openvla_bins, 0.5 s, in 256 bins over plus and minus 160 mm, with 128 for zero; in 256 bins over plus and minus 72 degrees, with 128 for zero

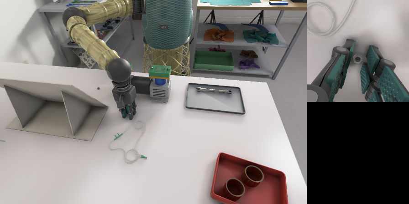R -110 49 787, 5 70 71, -93 -22 29, 22. Base. Camera 603, -5 -70 -71

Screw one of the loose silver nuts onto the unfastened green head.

128 128 128 128 128 128 0 128 128 128
